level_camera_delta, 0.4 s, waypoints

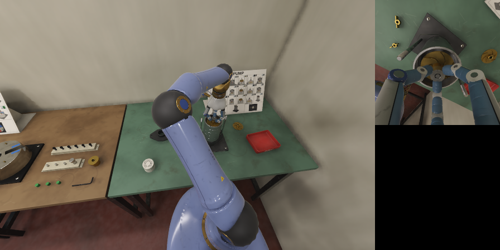R 139 539 521, 0 100 1, 97 -1 22, 21, tips 0 -18 145, 16 9 145, -17 9 146. Base. Head -9 49. Camera 1616, 0 75 66, 100 0 0

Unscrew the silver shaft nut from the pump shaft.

R500499500500395500486t500514492i481488489m521489487 B500500500
